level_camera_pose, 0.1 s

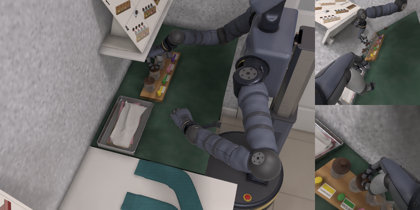R -77 1256 1234, -6 100 -1, -98 -5 17, 6, tips 16 35 124, 24 54 125, 5 57 125, -10 43 56, -22 42 51. L 54 1216 848, -11 94 33, 29 35 -89, 40, tips 15 -19 124, 21 -74 125, 4 -74 126, -13 -75 122, -28 -77 110. Base. Camera 1372, -4 79 61, 100 5 0
R481814558494600499402495517006t500500500i500500500m500500500r500500500l500500500 L513804462489594533529535411040t500500500i500500500m500500500r500500500l500500500 B500500500

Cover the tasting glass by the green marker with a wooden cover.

R481815558494600499402495517000t501515495i498493497m500492496l501500500 L514804462489594533529535411040t500499500
